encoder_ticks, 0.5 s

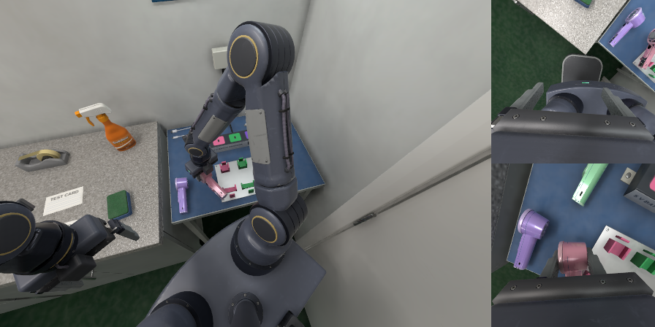R joints -1 31 0 124 -44 26 40, 396 -188 78, 12 5 -99, 1 -100 -5, 45. L joints -35 -6 4 121 -15 78 45, 252 125 308, 0 0 -100, 2 -100 0, 110. Torso joints 537. Base. Head -45 58. Camera 21 -49 736, 38 -38 -85, -71 -71 0
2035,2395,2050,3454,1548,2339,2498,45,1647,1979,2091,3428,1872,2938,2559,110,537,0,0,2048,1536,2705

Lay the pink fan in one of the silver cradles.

2130,2371,2177,3479,1489,2406,2085,35,1647,1979,2091,3428,1872,2938,2559,110,537,0,0,2048,1537,2704
